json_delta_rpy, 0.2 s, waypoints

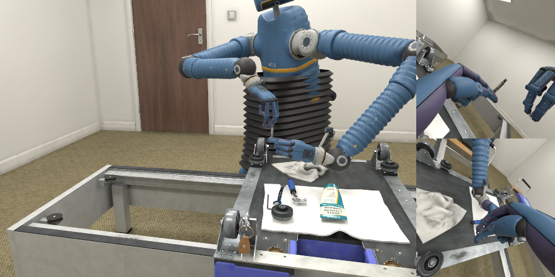R 550 464 206, -1 3 -100, -13 99 3, 8, tips 15 28 144, 24 50 142, 6 54 142, -8 33 66. L 598 555 167, 33 -94 10, -91 -34 -24, 0, tips 17 -31 144, 16 -52 143, 7 -37 66, -10 -36 57. Camera 1417 1496 517, -49 -83 -27, -86 51 -2

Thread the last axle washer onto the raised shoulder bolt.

{"right": {"position": {"x": 1.7, "y": 2.4, "z": 21.6}, "rotation": {"roll": 3.8, "pitch": 0.7, "yaw": -8.3}, "grip": 0.04, "thumb": {"thumb_x": 0.2, "thumb_y": 2.6, "thumb_z": 0.0}, "index": {"index_x": -0.4, "index_y": -1.3, "index_z": -0.5}, "middle": {"middle_x": 0.0, "middle_y": -1.0, "middle_z": -0.5}, "ring": {"ring_x": 0.0, "ring_y": 0.0, "ring_z": -0.1}}, "left": {"position": {"x": 0.4, "y": 0.0, "z": 0.4}, "thumb": {"thumb_x": 2.0, "thumb_y": -23.0, "thumb_z": -2.0}, "index": {"index_x": 2.6, "index_y": 23.2, "index_z": -11.9}, "middle": {"middle_x": 0.9, "middle_y": 0.5, "middle_z": 0.4}, "ring": {"ring_x": 0.0, "ring_y": 0.0, "ring_z": -0.1}}}
